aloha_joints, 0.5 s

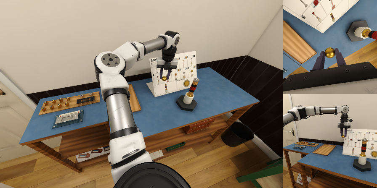R joints -39 112 97 75 67 90 -41, 836 6 234, -1 0 -100, 11 -99 0, 32. Torso joints 687. Base. Head 13 44. Camera 250 19 632, 70 16 -69, 23 -97 0
[-0.681, 1.950, 1.686, 1.307, 1.167, 1.571, -0.714, 0.29, 0.687, 0.000, 0.000, 0.000, 0.230, 0.767]

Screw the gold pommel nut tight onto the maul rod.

[-0.412, 2.007, 1.680, 1.119, 1.122, 1.673, -0.850, 0.00, 0.687, 0.000, 0.000, 0.000, 0.229, 0.767]
